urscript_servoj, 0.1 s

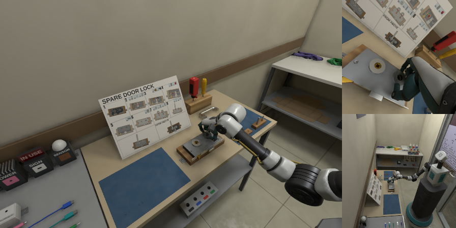R joints 26 13 89 4 -77 14, 570 -338 850, 0 0 -100, 97 -26 0, 23, tips 17 21 106, 17 72 107, 7 45 63, -10 43 55, -22 42 50. Torso joints 338. Base. Camera 320 224 1452, 52 -60 -61, -77 -64 -3
servoj([0.4555, 0.2249, 1.5533, 0.0631, -1.3392, 0.2383])
rq_move(195)
set_thumb([0.017, 0.021, 0.106])
set_index([0.017, 0.072, 0.107])
set_middle([0.007, 0.045, 0.063])
set_ring([-0.010, 0.043, 0.055])
set_little([-0.022, 0.042, 0.050])
set_torso([0.338])
set_base([0.000, 0.000, 0.0000])

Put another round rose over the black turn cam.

servoj([0.4498, 0.2218, 1.5459, 0.0570, -1.3266, 0.2371])
rq_move(235)
set_thumb([0.016, 0.026, 0.105])
set_index([0.018, 0.066, 0.106])
set_middle([0.007, 0.044, 0.063])
set_ring([-0.010, 0.043, 0.056])
set_little([-0.021, 0.041, 0.051])
